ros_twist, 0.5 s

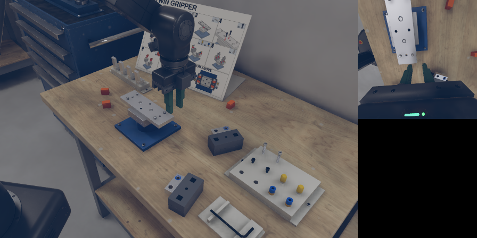R 454 -319 925, 0 1 -100, 79 -61 -1, 26. Base. Camera -166 -437 1386, 77 13 -63, 16 -99 -1

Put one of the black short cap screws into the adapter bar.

twist: {linear: {x: -0.079, y: -0.214, z: -0.039}, angular: {x: 0.00, y: 0.00, z: 0.00}}
gripper: {position: 0.026}
cmd_vel: {linear: {x: 0.000, y: 0.000}, angular: {z: 0.000}}
